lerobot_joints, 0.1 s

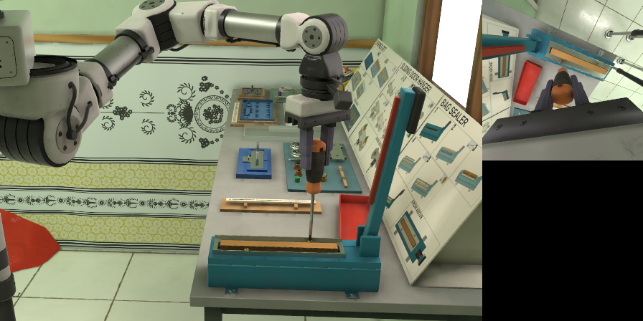R joints -54 110 83 107 69 90 19, 702 -22 1055, 0 0 -100, -96 -29 0, 31. Torso joints 659. Base. Camera 311 -921 1423, 25 90 -36, 96 -27 1
{"j1.pos": -53.9, "j2.pos": 109.7, "j3.pos": 83.4, "j4.pos": 107.3, "j5.pos": 69.2, "j6.pos": 90.3, "j7.pos": 18.9, "grip.pos": 28, "t1.pos": 659.2, "forward.pos": 0.0, "left.pos": 0.0, "turn_left.pos": 0.0}

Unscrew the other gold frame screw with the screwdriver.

{"j1.pos": -53.9, "j2.pos": 109.8, "j3.pos": 83.8, "j4.pos": 107.4, "j5.pos": 69.2, "j6.pos": 89.9, "j7.pos": -13.1, "grip.pos": 20, "t1.pos": 658.4, "forward.pos": -0.1, "left.pos": 0.0, "turn_left.pos": 0.0}
